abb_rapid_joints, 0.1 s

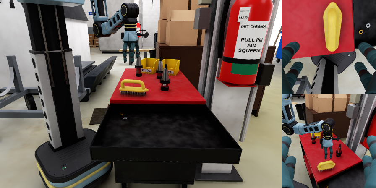R joints 38 31 -22 92 121 -90 23, 446 -71 1200, -28 94 -18, 95 30 7, 112, tips 19 -66 131, 19 66 131, -19 66 131, -19 -66 131. L joints -8 5 -3 120 2 -114 128, 345 245 883, -4 5 -100, 56 -83 -6, 90, tips 19 53 131, 19 -53 131, -19 -53 131, -19 53 131. Torso joints 806. Camera 1034 -347 1022, -68 65 -35, 69 72 0
T_ROB_R: MoveAbsJ [38.1,30.7,-21.6,92.4,120.6,-89.9,23.5], vmax, fine, tool0;
T_ROB_R: g_MoveTo 111.7;
T_ROB_R: Set_thumb [18.6,-65.8,131.2];
T_ROB_R: Set_index [18.6,65.7,131.2];
T_ROB_R: Set_middle [-18.6,65.7,131.2];
T_ROB_R: Set_ring [-18.6,-65.7,131.2];
T_ROB_L: MoveAbsJ [-8.4,5.1,-2.8,120.0,2.0,-113.5,128.2], vmax, fine, tool0;
T_ROB_L: g_MoveTo 89.7;
T_ROB_L: Set_thumb [18.6,52.9,131.0];
T_ROB_L: Set_index [18.6,-53.0,131.2];
T_ROB_L: Set_middle [-18.6,-52.9,130.9];
T_ROB_L: Set_ring [-18.6,52.6,131.5];
Set_torso [805.9];

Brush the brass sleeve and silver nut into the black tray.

Stop;
